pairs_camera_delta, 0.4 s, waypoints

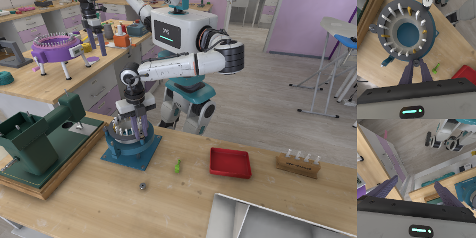R -453 -391 1056, -1 77 64, 66 49 -57, 128. L -149 60 743, -1 77 64, 85 -32 41, 22. Base. Camera 685, 2 -77 -64

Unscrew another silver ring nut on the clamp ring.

R: position x=+0 y=+0 z=+0 | L: position x=-1 y=+0 z=+2 rotation rx=+0.7 ry=-29.1 rz=-23.6 grip=+15 | base forward=+0 left=+0 turn_left=+0.0
